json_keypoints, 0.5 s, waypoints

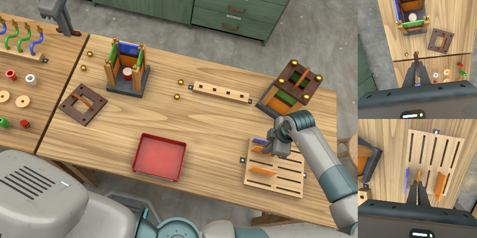R 469 -523 74, 0 0 -100, -100 0 0, 5. L 666 278 247, 0 0 -100, -100 -3 0, 13. Base. Camera 74 -196 1053, 41 2 -91, 22 -97 8
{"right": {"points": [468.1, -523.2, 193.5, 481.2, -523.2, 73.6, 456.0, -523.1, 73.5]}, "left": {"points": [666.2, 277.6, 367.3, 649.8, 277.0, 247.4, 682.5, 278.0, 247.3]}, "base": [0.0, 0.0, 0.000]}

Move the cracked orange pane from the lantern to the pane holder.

{"right": {"points": [468.4, -523.0, 192.2, 491.3, -522.8, 72.3, 446.3, -522.7, 72.1]}, "left": {"points": [666.6, 277.5, 367.2, 656.4, 277.1, 247.2, 676.4, 277.7, 247.2]}}
